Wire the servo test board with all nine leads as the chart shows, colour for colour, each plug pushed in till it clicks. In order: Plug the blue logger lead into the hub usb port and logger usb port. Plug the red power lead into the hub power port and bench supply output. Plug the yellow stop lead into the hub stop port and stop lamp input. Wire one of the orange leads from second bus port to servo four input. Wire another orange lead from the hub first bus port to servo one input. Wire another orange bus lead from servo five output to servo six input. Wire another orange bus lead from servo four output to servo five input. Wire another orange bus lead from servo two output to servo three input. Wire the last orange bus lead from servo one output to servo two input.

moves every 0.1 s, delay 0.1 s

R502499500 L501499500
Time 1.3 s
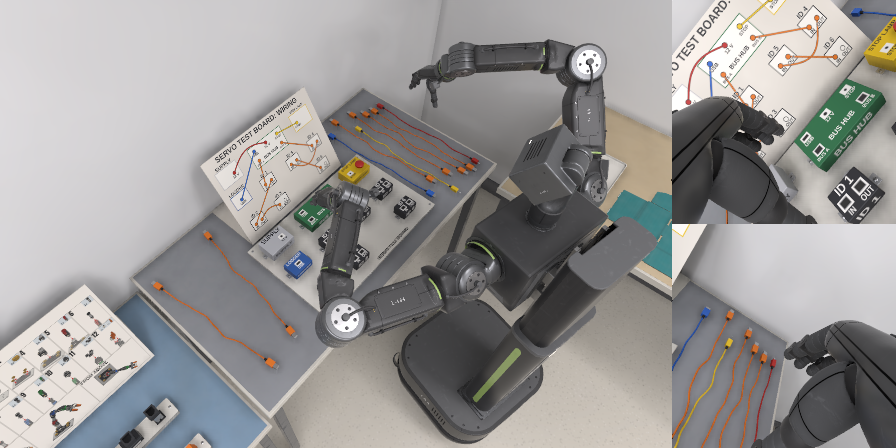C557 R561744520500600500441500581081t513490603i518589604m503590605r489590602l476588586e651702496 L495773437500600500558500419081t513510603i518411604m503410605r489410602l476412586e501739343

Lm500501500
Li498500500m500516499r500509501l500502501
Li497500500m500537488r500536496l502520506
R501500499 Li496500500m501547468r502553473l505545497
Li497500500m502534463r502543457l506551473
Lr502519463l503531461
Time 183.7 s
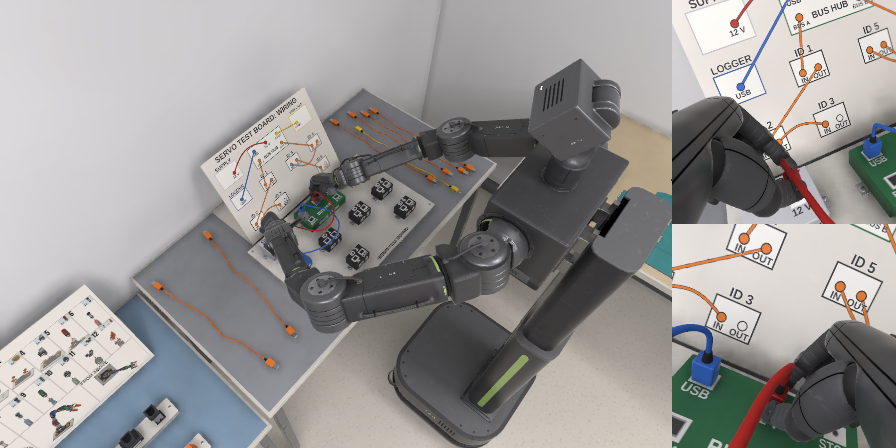C557 R480809475472594479431495572003t515528604i514549606m506538553r492536547l482535543e579742473 L459791438527589537575505434002t513472604i514452606m505462553r491464547l482465543e495720346

R503495499t500498499i500501499
R503495499500501501500t499495500i499506499m500500501r500499501l500499501
R503494499t499492501i499511500m500500503l500500502
R502493498500501502500t498494501i499509500m500499505r500498505l500499503
R502492498500501502500i500504500m500498507r500499504l501498505e500496504
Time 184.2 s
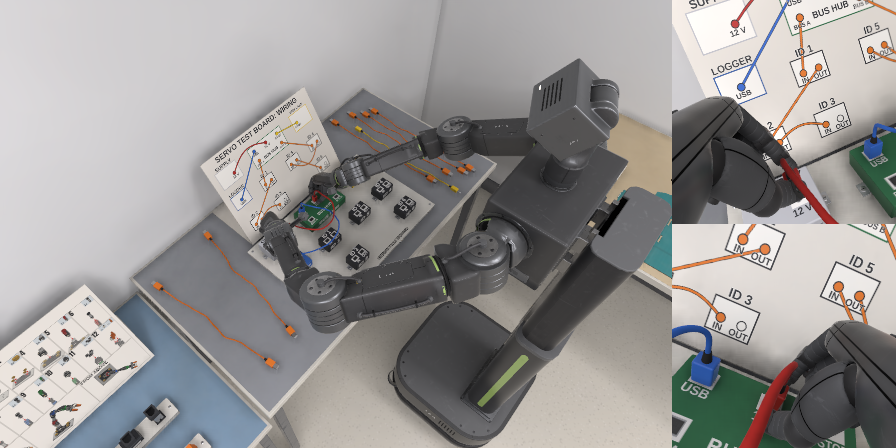C557 R480808475471594479431495572012t514522604i513556605m506538554r492535548l481535544e580741474 L459791438527589537575505434002t513472604i514452606m505462553r491464547l482465543e495720346

R502493498500502503500m499499506
R502494498r500500502l500500501
Rl500500502
Rr500500502
R502499500m500500501l500500501
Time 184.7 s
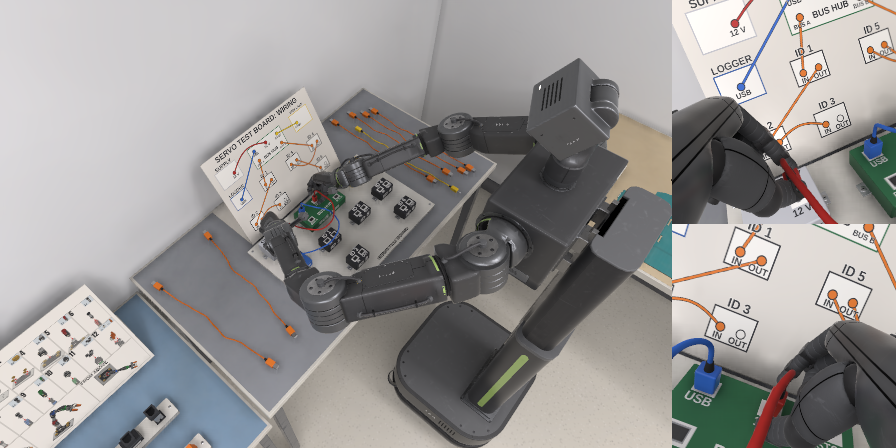C557 R480806474468593480433493573017t513519604i513560605m505536561r492534553l482533548e581740476 L459791438527589537575505434002t513472604i514452606m505462553r491464547l482465543e495720346

Rr500500502l500500501
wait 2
Rt500505500i500495500
hold
Rt500505500i500495500
Rt500504500i500495500
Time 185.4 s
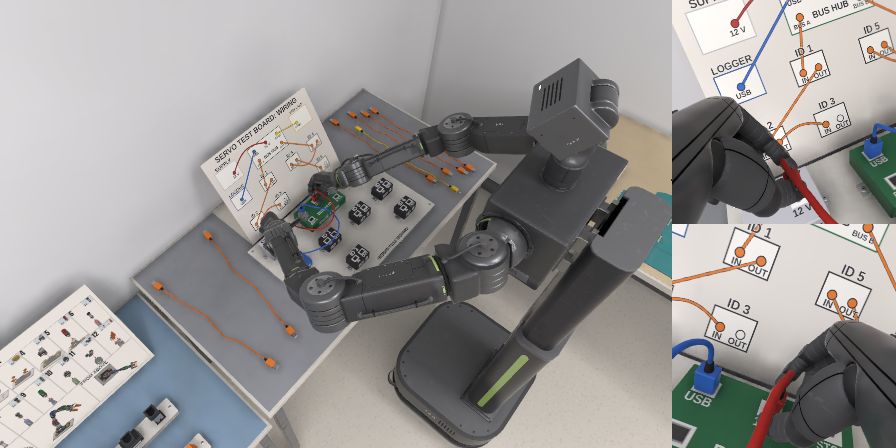C557 R480806474468593480433493574011t513523604i513557605m505536562r492534555l482533550e581740476 L459791438527589537575505434002t513472604i514452606m505462553r491464547l482465543e495720346

Rt500504500i500495500
Rt500504500i500495500
Rt500504500i501495500
Rt500504500i500499500
Rt500501500i500498500
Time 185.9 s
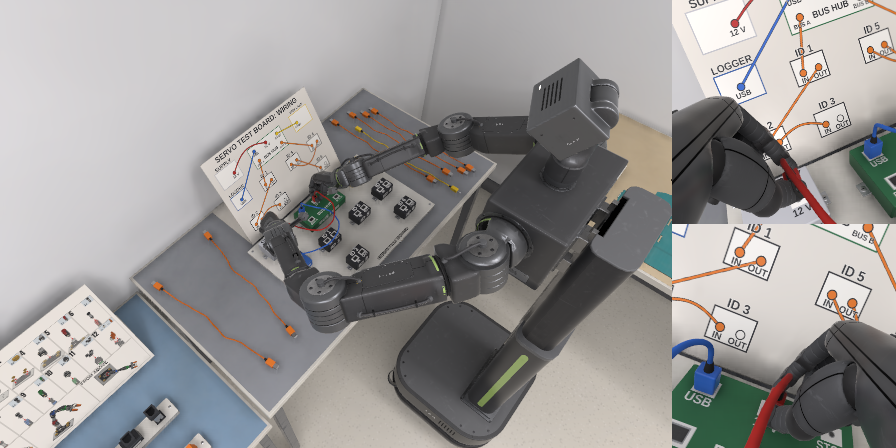C557 R480806474468593480433493574003t513528605i513551606m505536562r492534555l482533550e581740476 L459791438527589537575505434002t513472604i514452606m505462553r491464547l482465543e495720346

Rt500507498i501491497m500500499l501500499
Rt501514495i503483494m500500497r500500498l501500498
Rt502519492i504479491
Rm500500497r500500498l500500498
Rm500500497r500500498l500500498
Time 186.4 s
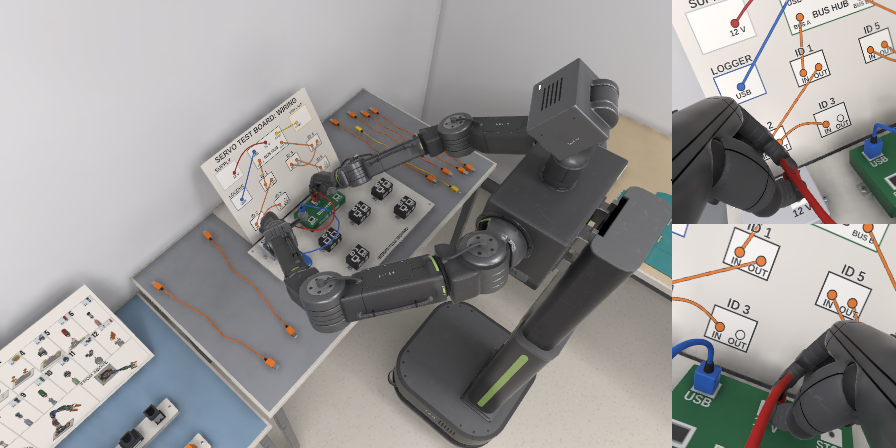C557 R480806474468593480433493574001t513530604i513550605m505536560r492534553l482533549e581740476 L459791438527589537575505434002t513472604i514452606m505462553r491464547l482465543e495720346

Rr500500498
Rm500500497r500500498l501500498
hold
Rm500500497r500500498l500500498
Rt503522491i505476489r500500498l500500498
Rt504531484i507468481m500501498
Rt504532483i507467480r499501498l500501499
R502499501m500501499l500501499
Rt505532482
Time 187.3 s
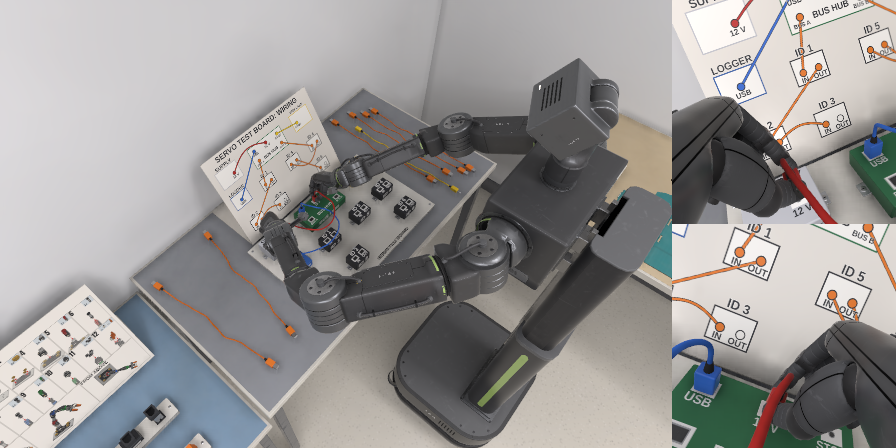C557 R480806474468593480433493574001t513530604i513549605m505537554r492534549l482533544e581740476 L459791438527589537575505434002t513472604i514452606m505462553r491464547l482465543e495720346

R502499501500499500500
R502499501
hold
R502499501500501500500
R502500500500503500500
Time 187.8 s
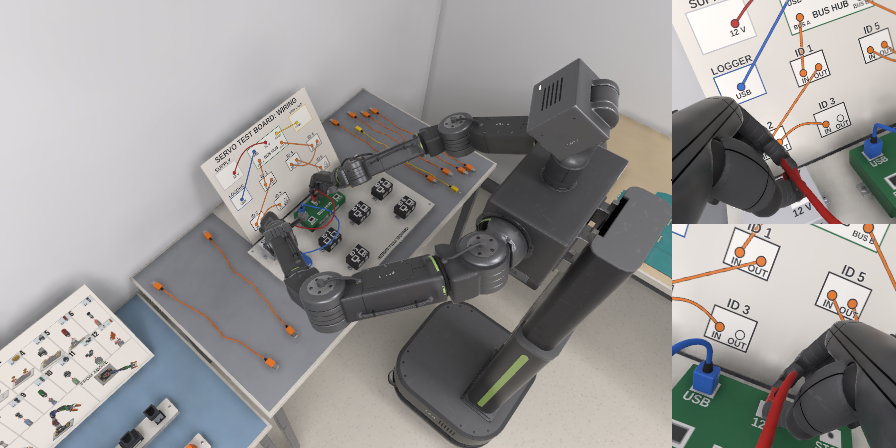C557 R480806474469593480432493573001t513530604i514549605m505538553r491534548l482534544e581740476 L459791438527589537575505434002t513472604i514452606m505462553r491464547l482465543e495720346

R502502500500506500500
R502504500
R502507500501502500500
R502509500501498500500
R502511500500497500500
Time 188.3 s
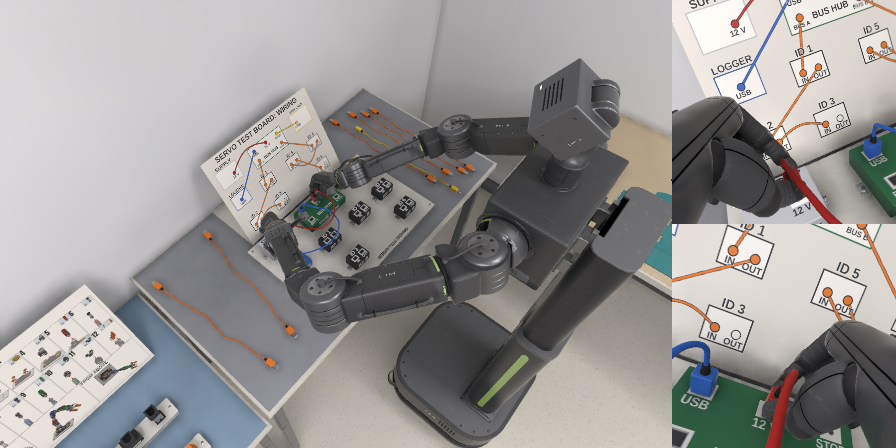C557 R480806474467593482436493576000t513530604i514549605m505538553r491534548l482534544e580741475 L459791437527589537575505434002t513472604i514452606m505462553r491464547l482465543e495720346

R502511501500497500500
R502511501
R501508500500498500500
hold
Rt502530484r500501499l500501499
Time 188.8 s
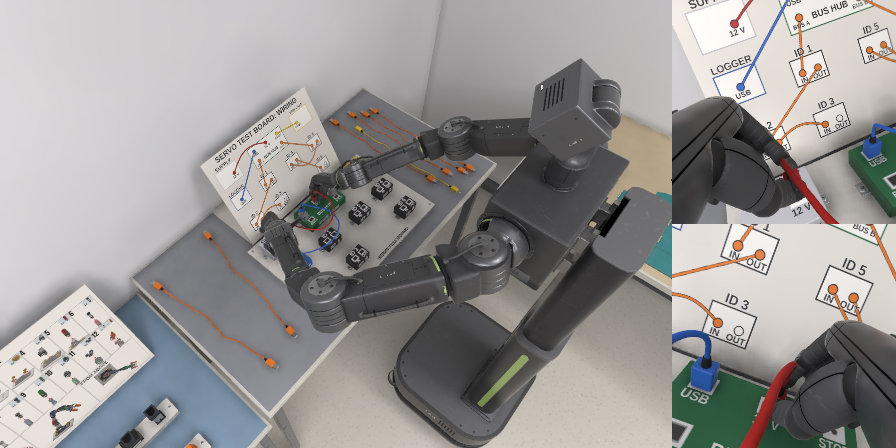C557 R480808475467593481433492574000t515531604i514550606m505538553r491534548l482534544e580742474 L459791438527589537575505434002t513472604i514452606m505462553r491464547l482465543e495720346

R502507499500500499500
Rt503531483r500501499
hold
R502506499t501517493i503481492
R502504499t499500500i500499500
R502503500t500499500i500501500
R502499500t500498500
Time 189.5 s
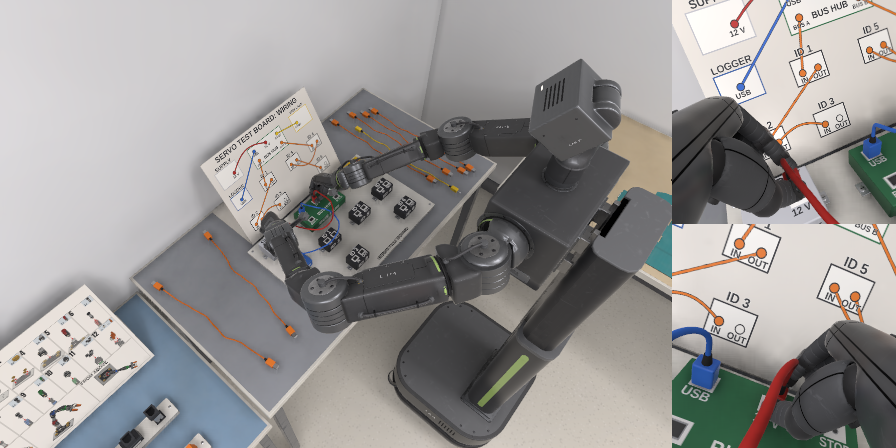C557 R480808475468593481433492574002t515530604i513552606m505538553r492536547l482535543e580742474 L459791438527589537575505434002t513472604i514452606m505462553r491464547l482465543e495720346

R503493500t500498500i500501500
R505490501t500498500i500502500
R508485504t499491500i500508499m500499503r500498502l500499503 L502500501500500501500
R511480508t499490501i500510499r500499505 L499504503500499502500
R515471511t498493500i499507499m500499506r500499504l500498505e513485530 L495509506501499504500
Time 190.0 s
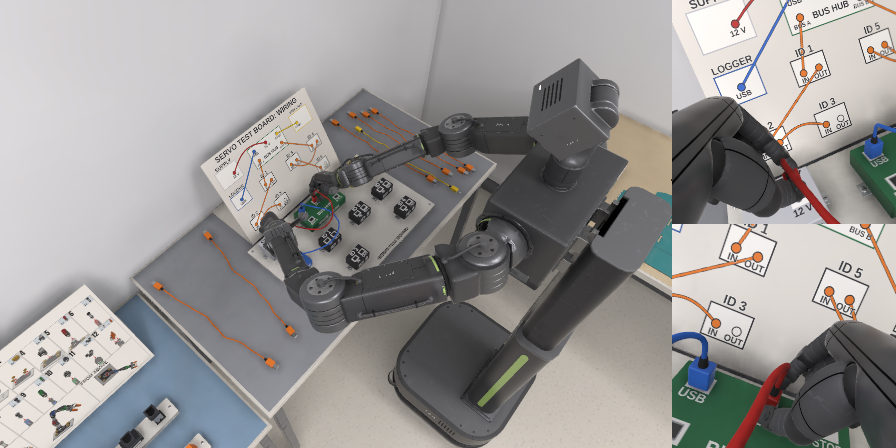C557 R481806475468593481433492574011t514523604i513557605m505537555r492534548l482534544e581741476 L459791438526589537575505434002t513472604i514452606m505462553r491464547l482465543e495720346

R520462512t499497500i499502500m500499506l500500503 L492512508502499505500
R527458506m500500505r500501503l500500502 L492512508502500505500
R535459494l501500501 L494509506501500504500
R543466480i500499500r500500503l501500501e527488532
R549472468m500500501l500500501e526493526
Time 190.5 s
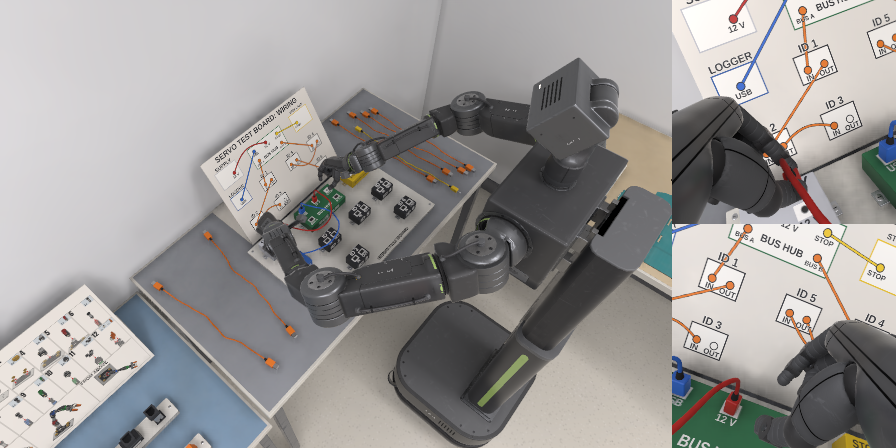C557 R490791477468593481433492574018t513518604i512561605m505536561r492535553l482533548e590735491 L455796441522590539575510435002t513472604i514452606m505462553r491464547l482465543e495723350

R549480463l500500501e522497519 L501500500
R544486465r500499501e517501512
R533491473
R520495483
hold
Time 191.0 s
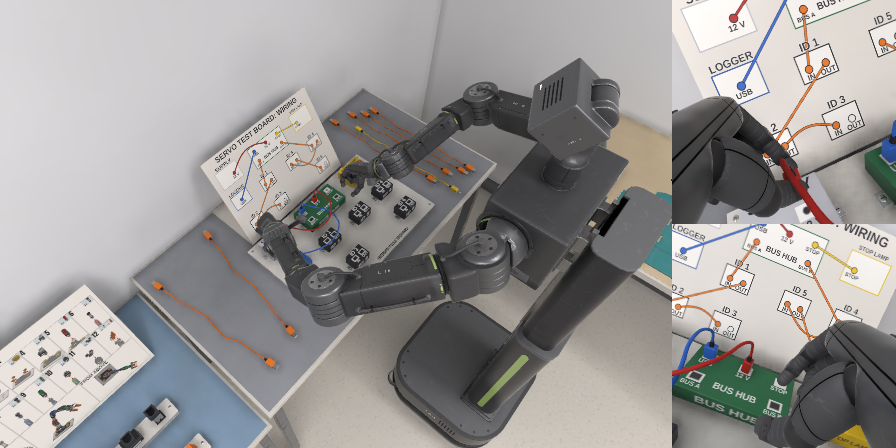C557 R507784464468593481433492574018t513518604i513561605m505536562r492533555l482533549e598734498 L455796441521590539575511435002t513472604i514452606m505462553r491464547l482465543e495724351

R505499496
hold
hold
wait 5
R500500501
hold
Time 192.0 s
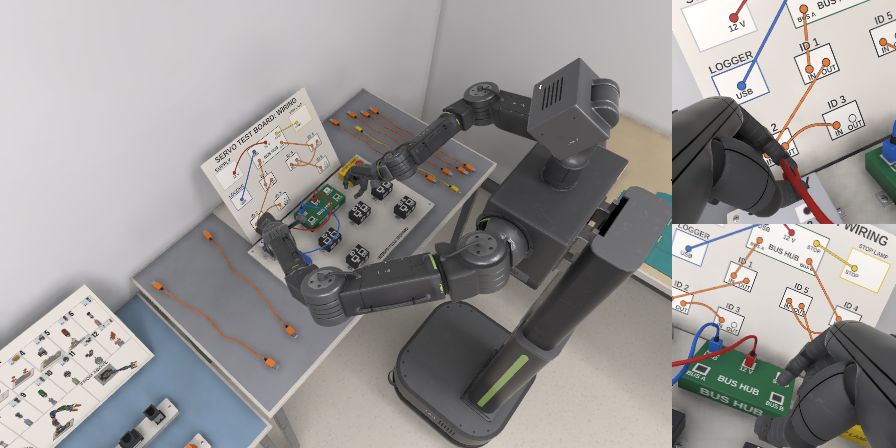C557 R508784463468593481433492574018t513518604i513561605m505536562r492533555l482533549e599734499 L455796441521590539575511435002t513472604i514452606m505462553r491464547l482465543e495724351

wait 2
R502499500
hold
L503499500
L503501500
L503504501499500501500
L503508501497500502500
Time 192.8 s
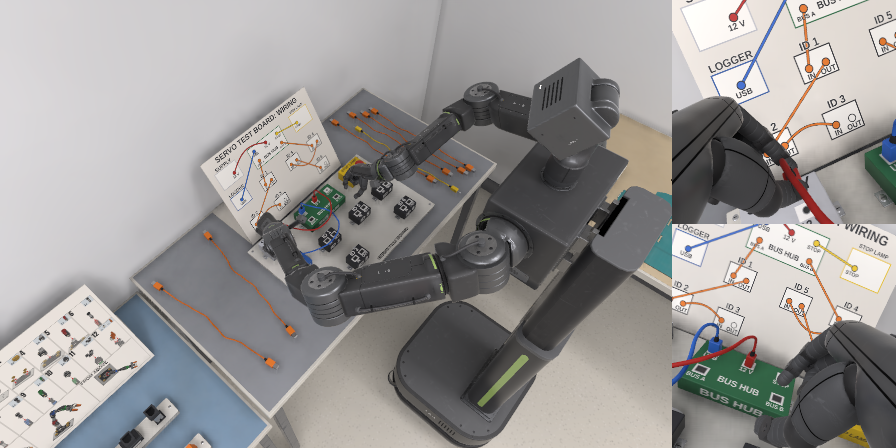C557 R508784463468593481433492574018t513518604i513561605m505536562r492533555l482533549e599734499 L455796441521590539575511435002t513472604i514452606m505462553r491464547l482465543e495724351

L503511501496500502500
L503512501496500502500
L503512501
L503509500498500501500
L503507500
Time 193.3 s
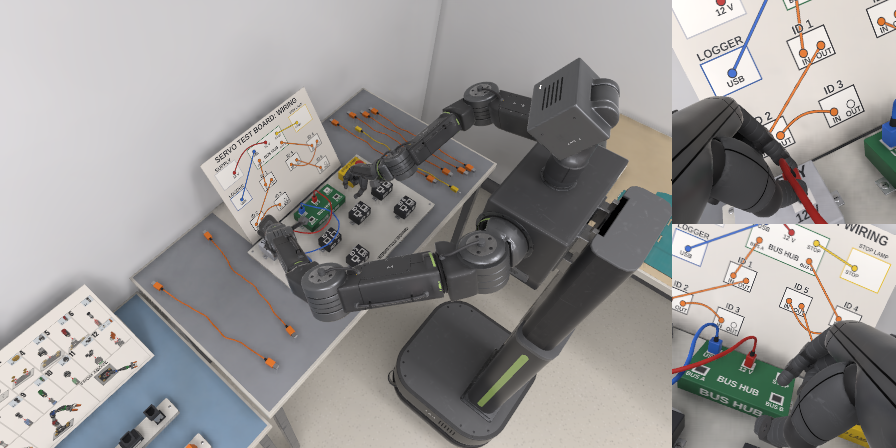C557 R508784463468593481433492574018t513518604i513561605m505536562r492533555l482533549e599734499 L455801441519592535575509434002t513472604i514452606m505462553r491464547l482465543e495725354

L502506500
L502505500
L502505500
hold
L502504500
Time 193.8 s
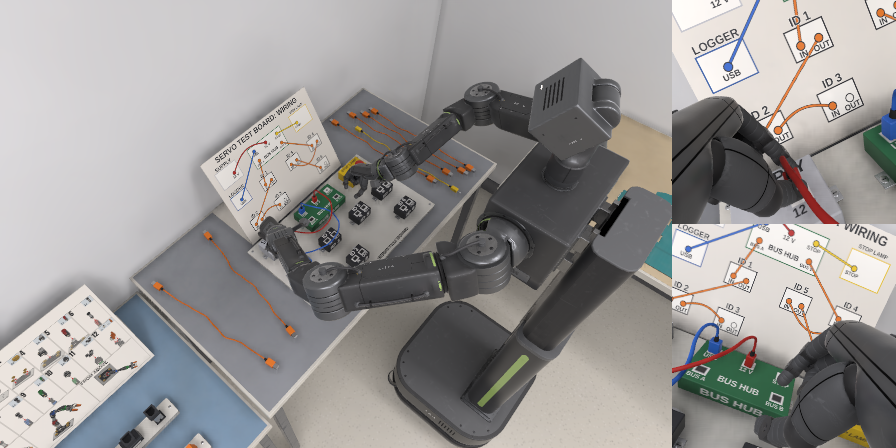C557 R508784463468593481433492574018t513518604i513561605m505536562r492533555l482533549e599734499 L456803441519592534575509434002t514472604i514452606m505462553r491464547l482465543e496726355

hold
hold
hold
hold
L502502499t502472487i505527486
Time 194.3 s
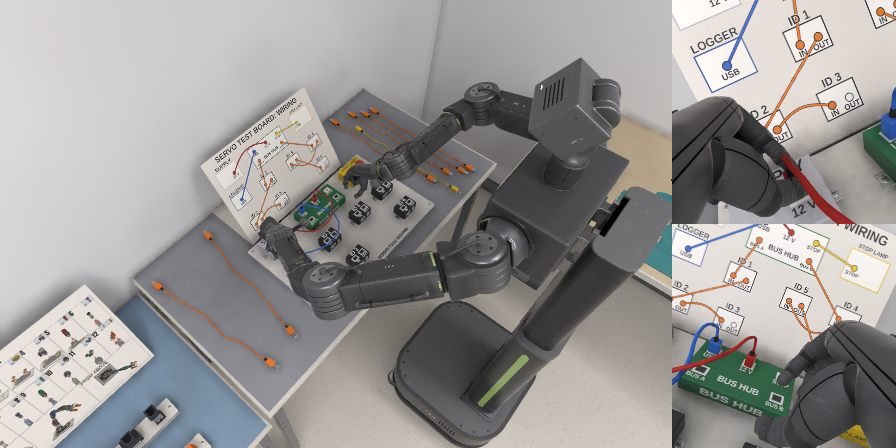C557 R508784463468593481433492574018t513518604i513561605m505536562r492533555l482533549e599734499 L456803441519592534575509434002t514471604i514452606m505462553r491464547l482465543e496726355

Lt503468482i507532481
Lt503467482
L503502498i507532480
hold
L503503498
L502504499
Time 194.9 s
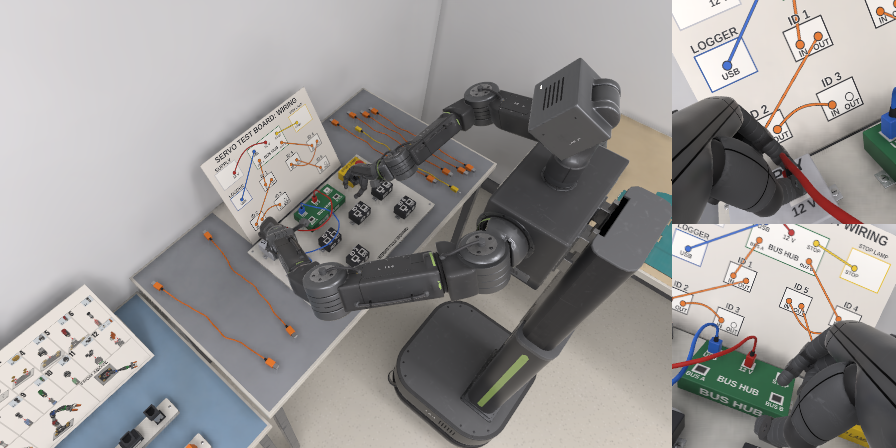C557 R508784463468593481433492574018t513518604i513561605m505536562r492533555l482533549e599734499 L456803441518592534575510434001t514470604i513452606m505462553r491464547l482465543e496726355

L502506499
L502508499
L502510499
L502510498499499500500
L502510498t501469484i507533480
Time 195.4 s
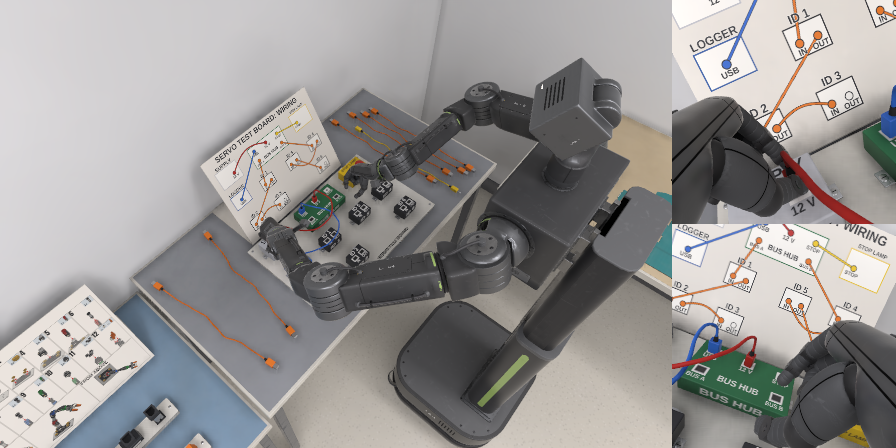C557 R508784463468593481433492574018t513518604i513561605m505536562r492533555l482533549e599734499 L456804441518592535575510434000t515470604i513451606m505462553r491464547l482465543e496727355

hold
Lt501470483i507534479
hold
hold
hold
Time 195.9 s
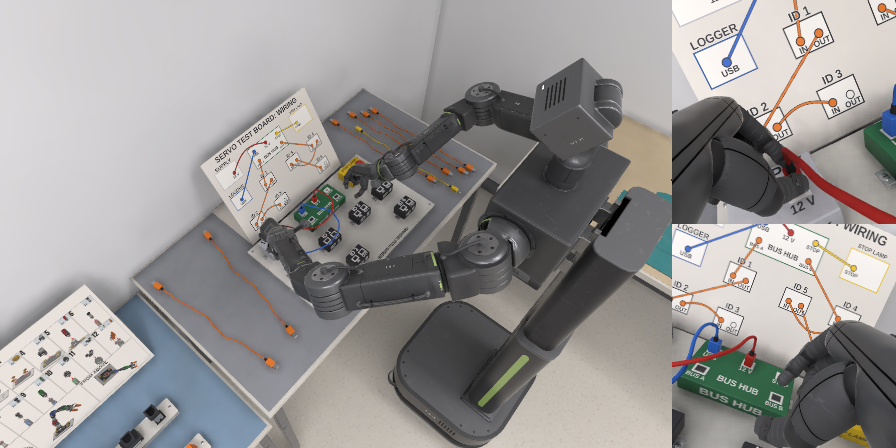C557 R508784463468593481433492574018t513518604i513561605m505536562r492533555l482533549e599734499 L456805441518592535575510435000t516469603i514451606m505462553r491464547l482465543e496727356

hold
L503508497
hold
hold
hold
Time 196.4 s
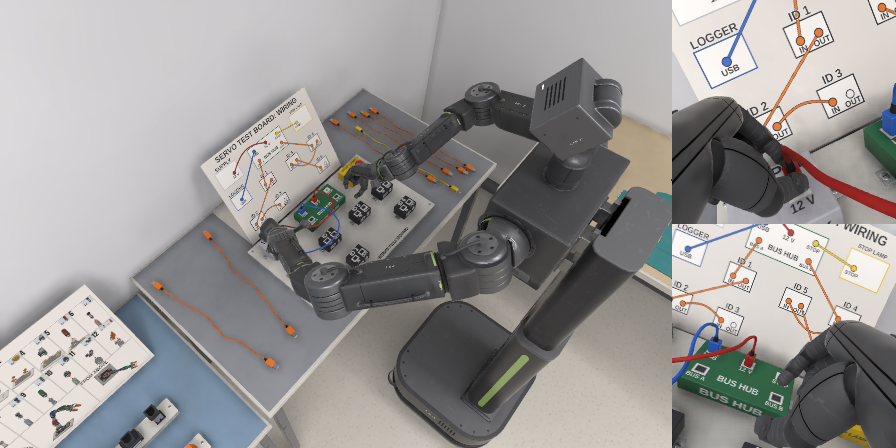C557 R508784463468593481433492574018t513518604i513561605m505536562r492533555l482533549e599734499 L456805441518592535575510435000t517469603i514451606m505462553r491464547l482465543e496727355

L503508497
L503509497
L502510497
L502510497
hold
hold
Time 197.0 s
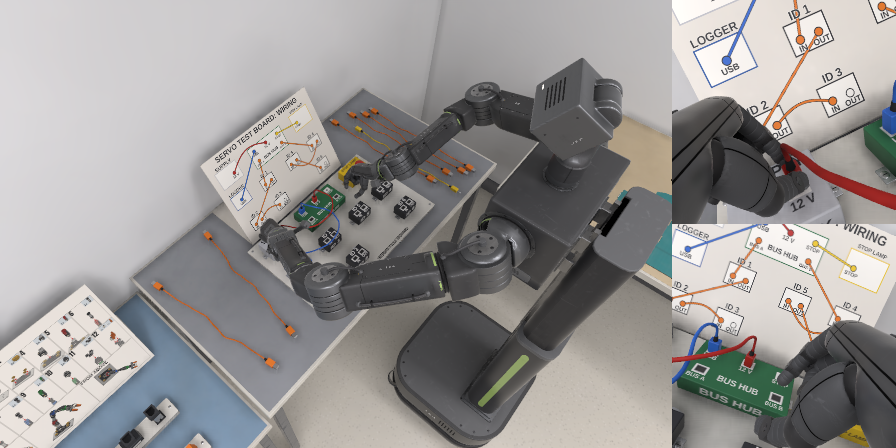C557 R509784463468593481433492574018t513518604i513561605m505536562r492533555l482533549e599734499 L456805441518592535575510435000t517468603i514450606m505462553r491464547l482465543e496727355

hold
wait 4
L503509497
hold
L503508496
L503508496
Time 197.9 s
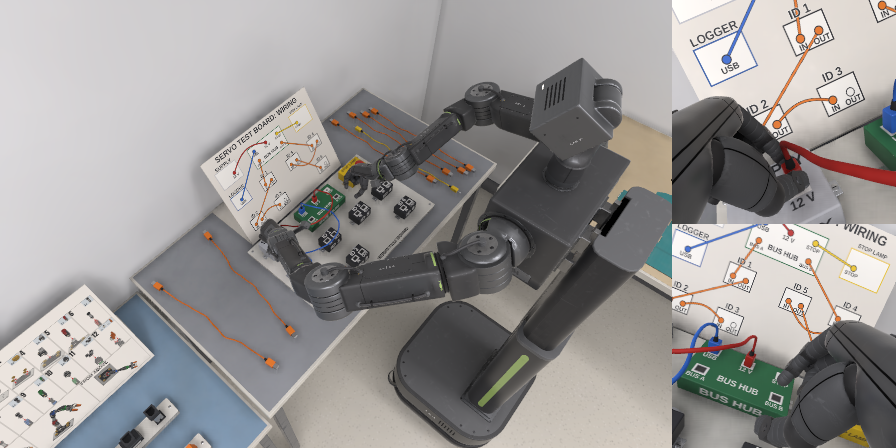C557 R508784463468593481433492574018t513518604i513561605m505536562r492533555l482533549e599734499 L456805440518592535575510435000t518468602i513450606m505462553r491464547l482465543e496728355

hold
L503509496
hold
L503507497
L503508498
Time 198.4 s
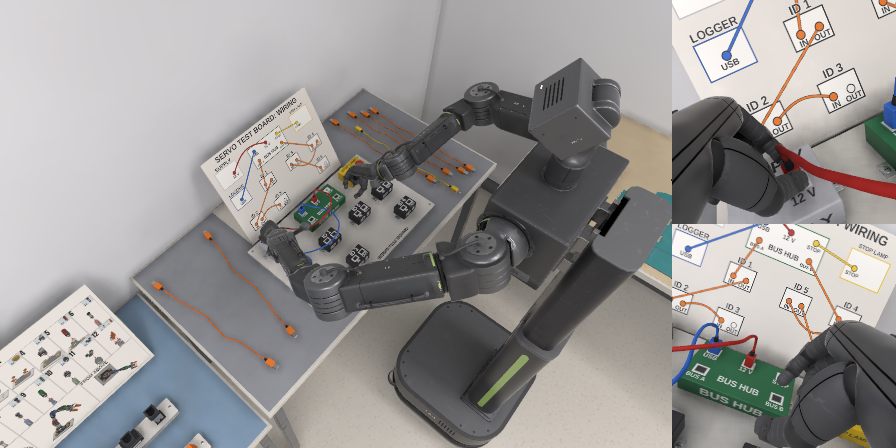C557 R508784463468593481433492574018t513518604i513561605m505536562r492533555l482533549e599734499 L455806440518592535575510435000t517467602i513449606m505462553r491464547l482465543e496728355

hold
hold
hold
hold
Re502507498
R500500499e507521494
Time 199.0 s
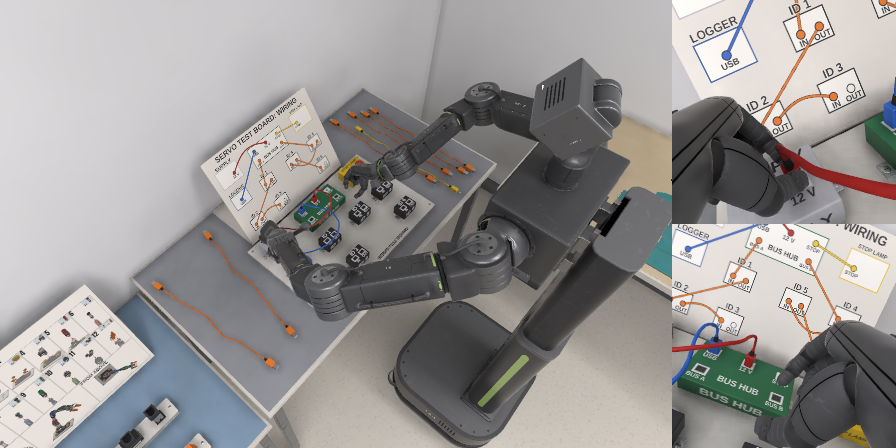C557 R508784463468593481433492574018t513518604i513561605m505536562r492533555l482533549e599734499 L455806440518592535575511435000t518467602i513449606m505462553r491464547l482465543e496728355

Re511534488
Re514542483
Re515544478
R500501501e513540478
Re509527484
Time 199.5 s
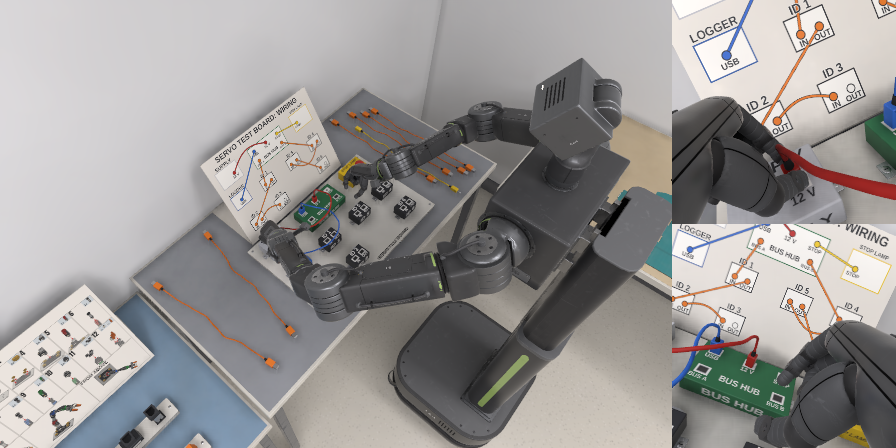C557 R508783463469593480432493573018t513518604i513561605m505536562r492533555l482533549e603746494 L455806440518592535575510435000t518467602i513449606m505462553r491464547l482465543e496728355

Lt500472485
hold
hold
hold
R505496502501497500500t499499500i500501500 L503506498t499478490i505529486
R511490504502494500500 L503505498t500492497i502510497
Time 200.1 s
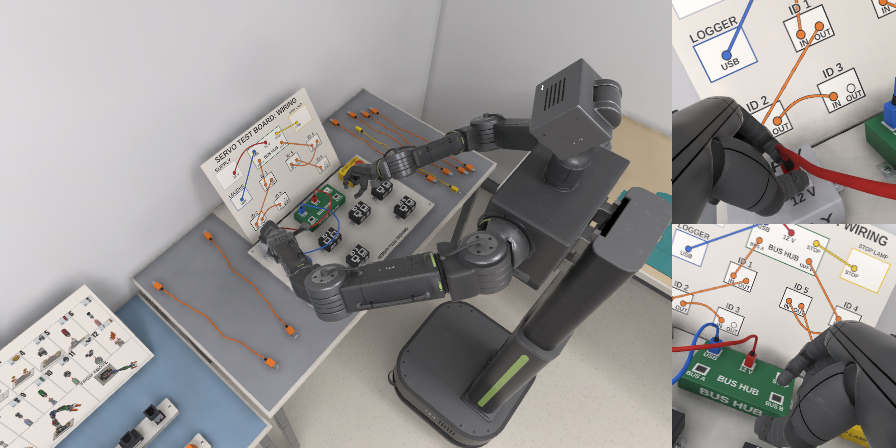C557 R508784463468593481433492574018t513518604i513561605m505536562r492533555l482533549e605753490 L455806440518592535575511435000t518467602i513449606m505462553r491464547l482465543e496728355

R521483508504488500500 L504503498t500501500i500499500
R531477511505484499500t500499500 L503500498
R540478514506479499500i500499500 L502495497t499503500i499500499
R548481515507477499500 L500489495t499503500i499500499
R553488517507476499500 L497481491t499506500i500496499m500500501r500501501l500500501
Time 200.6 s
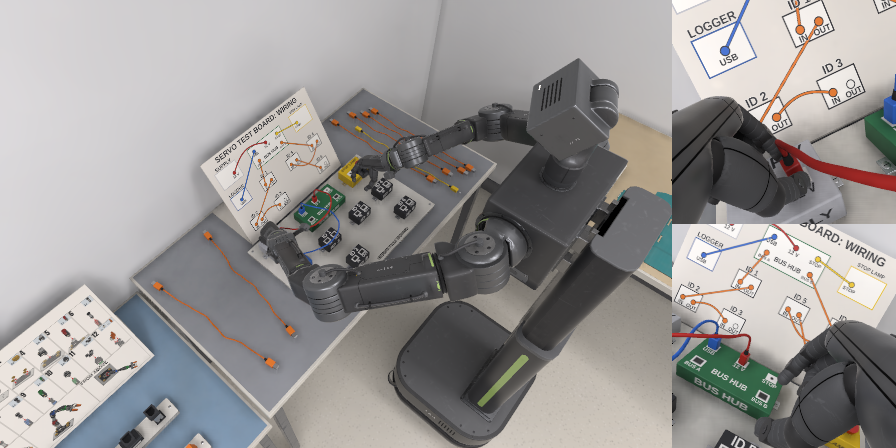C557 R516778466472594481422489561019t512517604i513562605m505536562r492533555l482533549e613749498 L455807439518592534575509435003t518469603i513446607m505462553r491464547l482465543e496728354

R555493518507476499500e558472529 L493472488t497512502i500490499m500499503r500500503e498486487
R556497519507475499500 L490461486500501500500t496512502i500489499m500501505r500501503l500501503e498481482
R556499519507475499500 L490451486i500494499m500500505r500503504l501502505e498477479
R556500519507475498500 L496441491500503499500t498504500i500499500m500500504r500502504e498474479
R557500519507475498500 L503435498500505499500i500502500m500501504l500500503
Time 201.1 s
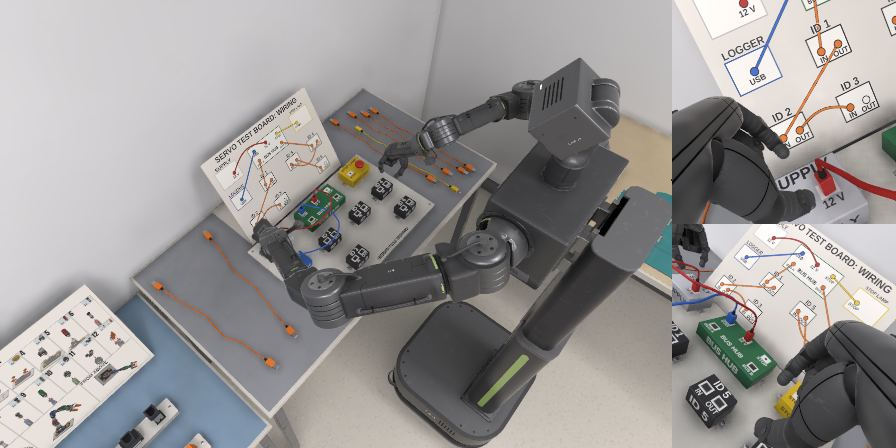C557 R538775473479596483406485531019t512517604i513561605m505536562r492533555l482533549e637738509 L452796435518592534575509434021t514482604i513435605m505463558r492466551l482466546e495722348

R557499518507475499500 L512432505500507499500t499501500m500501503r500500502l500500501
R557499519507476499500 L518431512499508499500t499501500r500500502l500500501
R556499519507476499500 L523434517499508498500
R556500519507476499500 L528440522499509498500l500500501
R555500519507475499500 L535453528499509498500e496482511
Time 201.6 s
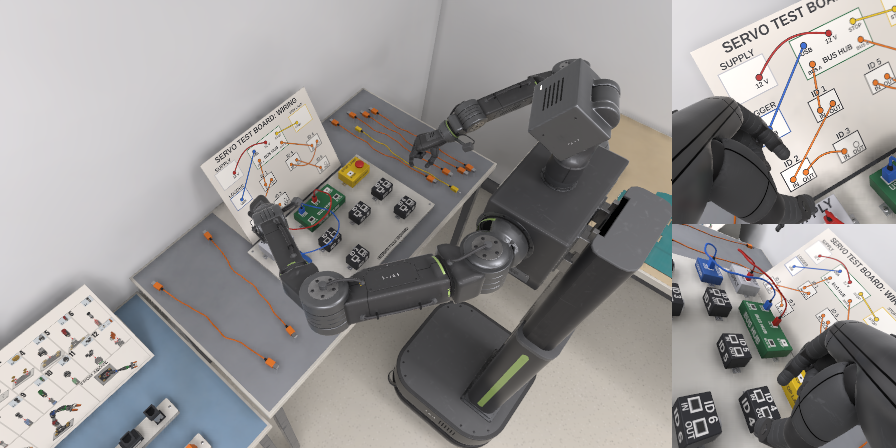C557 R561775481486598488401485496019t512517604i513561605m505536562r492533555l482533549e660724511 L455769437522592531569508428022t513484604i513437605m505463562r492467555l482467549e495711342

R554502518507475499500 L543467535499509498500e495485517
R549509516507476499500 L550479541499509498500e495487526
R543518514507476499500 L554488544499509498500e495490530
R534531511507476499500 L557491546500509498500
R527542509508475499500 L557493546500509498500
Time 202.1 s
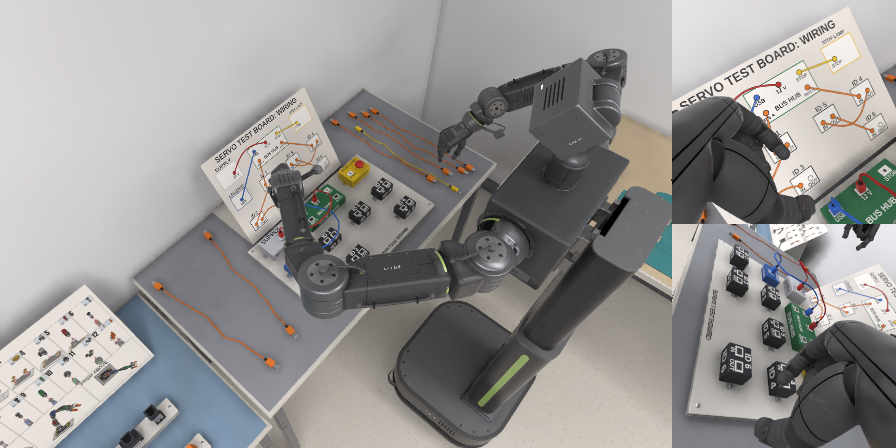C557 R581777488491599494408489462019t512517604i513561605m505536562r492533555l482533549e676714506 L472756450528592527560505420022t513484604i513437605m505463562r492467555l482467550e494705348

R522550506508475498500 L558493546500508498500
R520552505508476499500 L557494546499508498500e500493545
R518550504507477499500e486518504 L558493546500508498500
R516545504507480499500e486516504 L558493546500509498500
R512533503505485499500 L558492546500509498500
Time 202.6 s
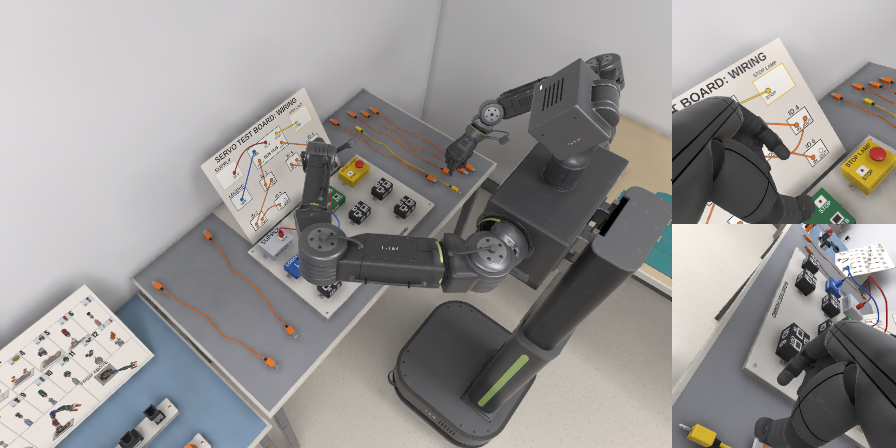C557 R591796491493600501426496433019t512517604i513561605m505536562r492533555l482533549e675719506 L496753469533592522551503414022t513484604i513437605m505463562r492467555l482467550e493702365

R509522501504490499500 L557494546500509498500
R504511500 L556494545500508499500
L553494542500508499500
R501501499 L544494534500506499500
L533495525500505499500
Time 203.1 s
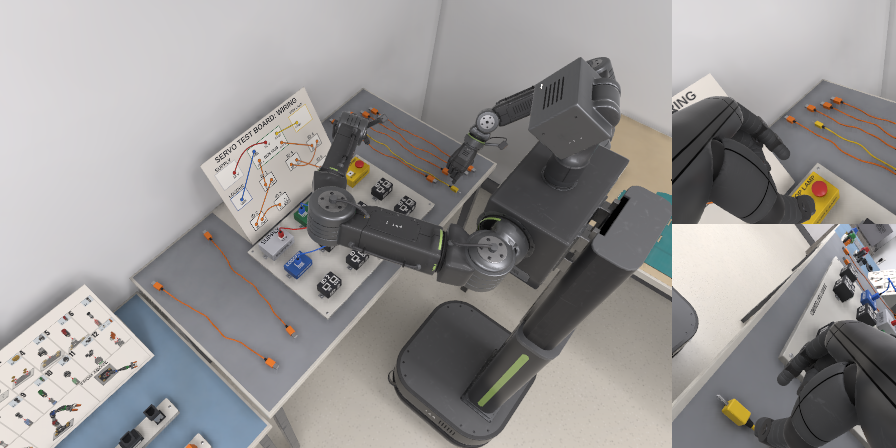C557 R594806492493600505437500423019t512517604i513561605m505536562r492533555l482533549e672722507 L519751488538591517540501408022t513484604i513437605m505463562r492467555l482467550e497701385

L519497514
hold
hold
hold
hold
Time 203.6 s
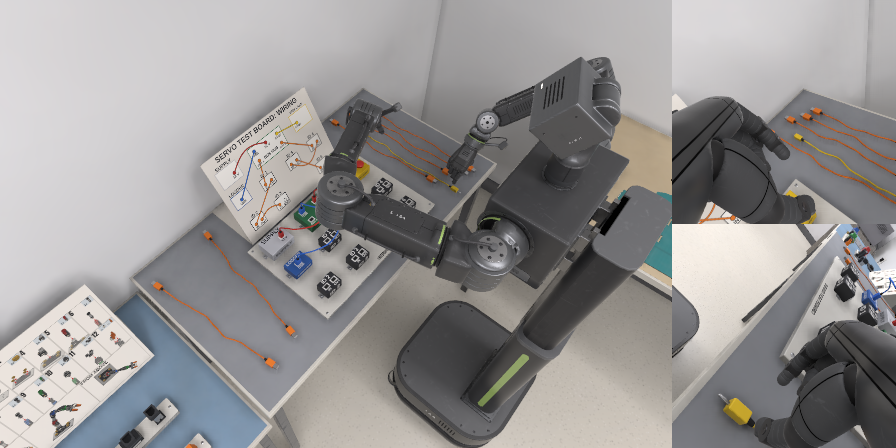C557 R594806492493600505437500423019t512517604i513561605m505536562r492533555l482533549e672722507 L527750495539591515536500407022t513484604i513437605m505463562r492467555l482467550e500701393

hold
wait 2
R499499498 L499500497
L499500496
hold
hold
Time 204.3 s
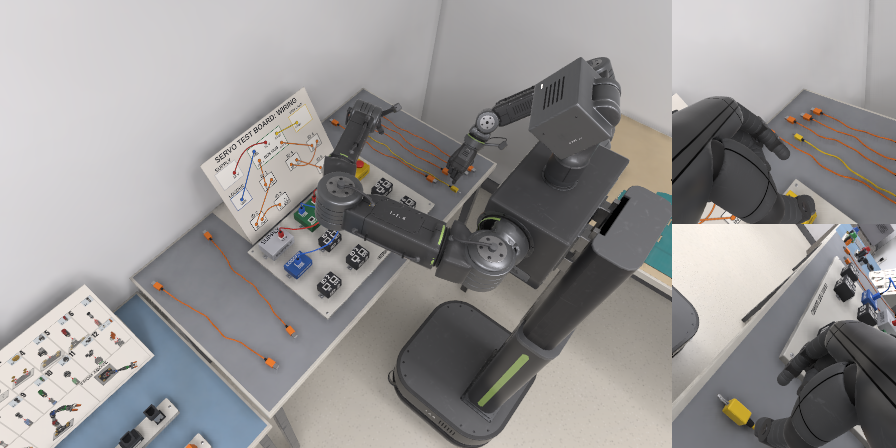C557 R594806492493600505437500423019t512517604i513561605m505536562r492533555l482533549e672722507 L527750495539591515536500407022t513484604i513437605m505463562r492467555l482467550e500701393

hold
R500504498t500501500i500499500l500499501
R500510498500502500500t500504500i500496500
R501520498500503500500t501514497i502486497m500500498r500501498l501500499
R501526498500504501500t500504499i500496499m500501500r500501500l501500500
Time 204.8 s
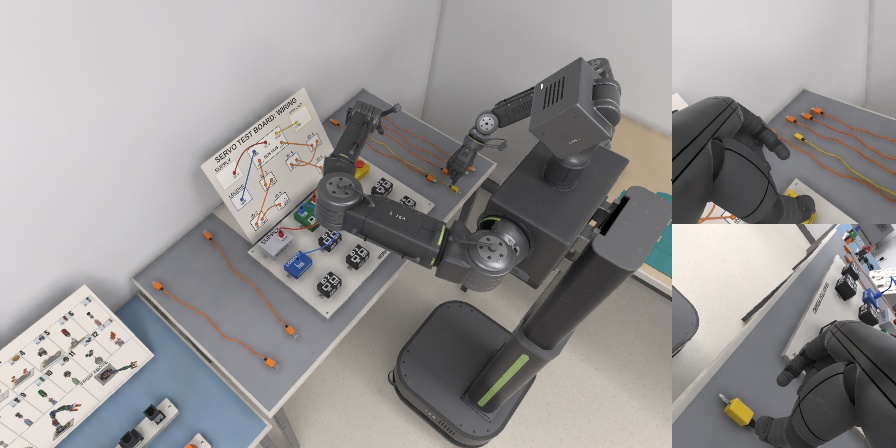C557 R594808492494600505436500423015t513520604i513559605m505536562r492533555l482533550e671722507 L527750494539591515536500407022t513484604i513437605m505463562r492467555l482467550e500701392

R501528498500504501500t500497501i499504501m500500501r500500501
R500526499l500500501
R500520499
R500514499i500501500
hold
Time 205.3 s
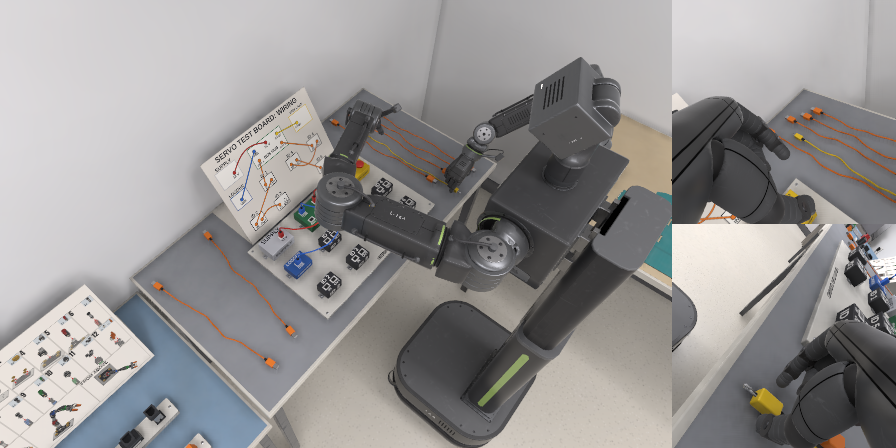C557 R594818492493600505433499426016t513520605i512560606m505536563r492534556l482533550e668728507 L527750494539591515536500407022t513484604i513437605m505463562r492467555l482467550e500701392

hold
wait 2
Rt500504500i500496500
Rt500506500i500494500
Rt500506500i500494500
Rt500505500i500494500
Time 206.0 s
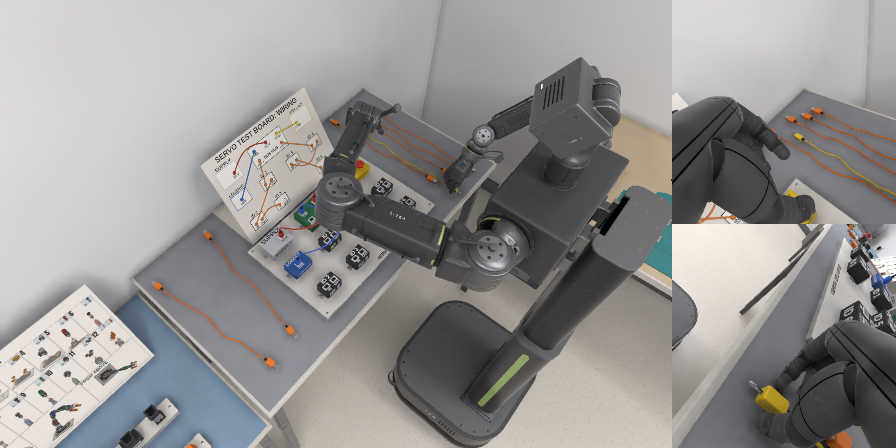C557 R594819492493600505433499426012t513522605i513557606m505536563r492534556l482533550e668729507 L527750494539591515536500407022t513484604i513437605m505463562r492467555l482467550e500701392

Rt500505500i501494500
Rt500505500i501494500
Rt500505500i501493500
Rt501507497i501492497m500500499r500500499l500500499
Rt501514494i502485493m500500497r500500497l500500498
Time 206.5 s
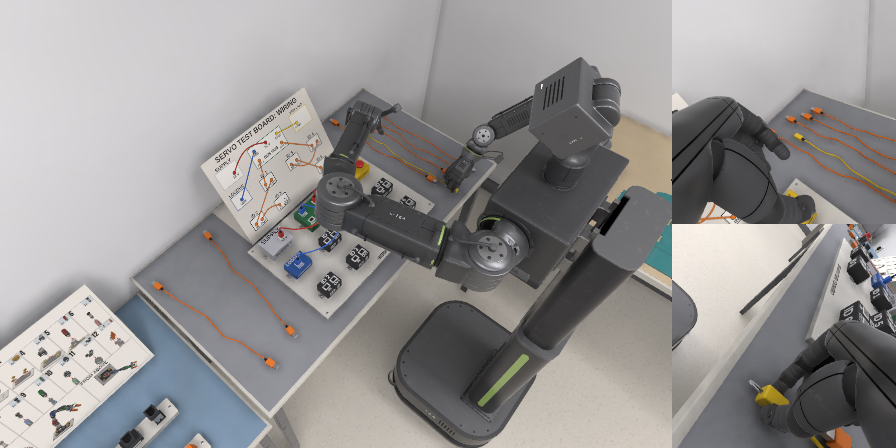C557 R594819492493600505433499426003t513527605i513550607m505536563r492534556l482533550e668729507 L527750494539591515536500407022t513484604i513437605m505463562r492467555l482467550e500701392

Rt502520491i503480490
Rt502520492i503482491m500500497r500500497l501500498
Ri503482492m500500497l501500498
Rr500500498
Rt507518493m500500497r500500498l500500498
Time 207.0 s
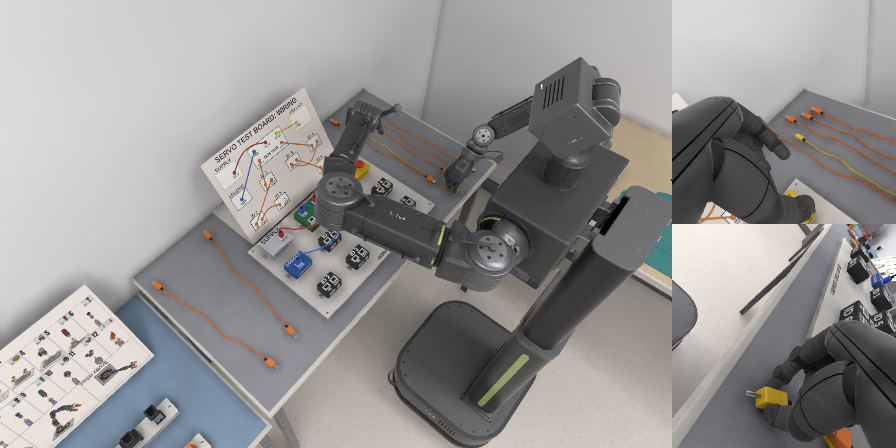C557 R594819492493600505433499426000t510529604i518548605m505536559r492534552l483533547e668729507 L527750494539591515536500407022t513484604i513437605m505463562r492467555l482467550e500701392

hold
Rm500500497r500500498l500500498
hold
hold
R500492499t502519493m500501498r500501498l500501499
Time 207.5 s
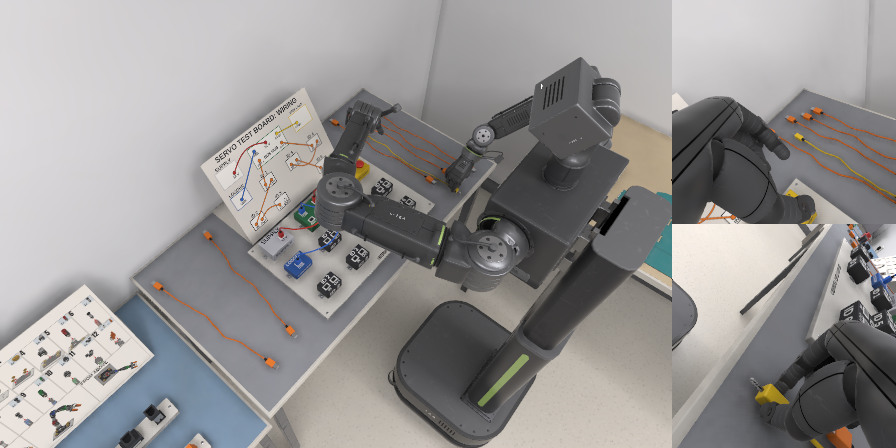C557 R594819492493600505433499426001t514528604i513548605m505537555r492533549l482533545e668729507 L527750494539591515536500407022t513484604i513437605m505463562r492467555l482467550e500701392

R500482499
R499465500
R498451500499500501500
R496440501499500502500
R493434503498500503500t501519492r499501499l500501499
